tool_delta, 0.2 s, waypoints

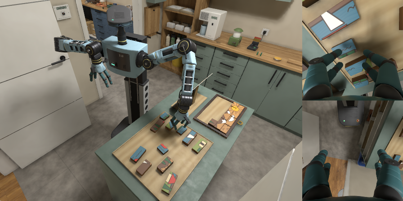R -310 617 883, 0 100 0, 88 0 -47, 112, tips 19 -66 131, 19 66 131, -19 66 131, -19 -66 131. L 203 856 724, -5 100 -2, -94 -5 -34, 48, tips 18 32 131, 19 -32 131, -19 -32 131, -19 32 131. Base. Camera 1787, 1 66 75, 100 -2 0

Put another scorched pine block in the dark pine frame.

R500500500500500500500 L451571503504497577499t500499500i500501500m500500500r500499500 B500500500
